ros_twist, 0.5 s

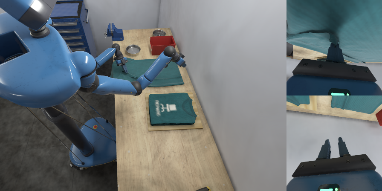R 744 -341 1176, 65 -15 -74, 22 98 0, 28. L 535 81 918, -5 -60 -80, 100 -8 0, 3. Base. Camera -82 -768 1991, 41 41 -81, 73 -68 3

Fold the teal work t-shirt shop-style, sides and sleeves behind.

right_twist: {linear: {x: 0.000, y: 0.000, z: 0.000}, angular: {x: 0.00, y: 0.00, z: 0.00}}
right_gripper: {position: 0.028}
left_twist: {linear: {x: 0.009, y: 0.011, z: -0.003}, angular: {x: -0.02, y: 0.00, z: 0.02}}
left_gripper: {position: 0.003}
cmd_vel: {linear: {x: 0.000, y: 0.000}, angular: {z: 0.000}}
